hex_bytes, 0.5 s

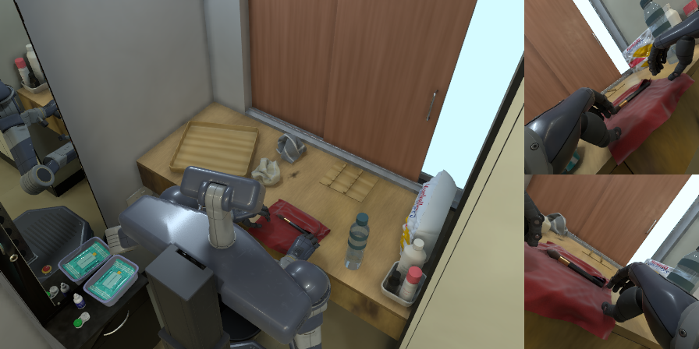R 137 1412 1005, 32 78 53, 49 -62 61, 28, tips 15 26 124, 21 70 126, 4 69 125, -13 70 121, -28 72 109. L -16 1413 1120, 60 78 16, -72 62 -32, 26, tips 15 -28 124, 21 -68 125, 4 -69 125, -13 -69 122, -27 -71 109. Base. Camera 2235, -1 72 70, 100 1 0

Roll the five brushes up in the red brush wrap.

7FF7E67918008008009E87FD7EB80180080080080080080080080080080080080084782878E800800800A2980C825805800800800800800800800800800800800800800800800
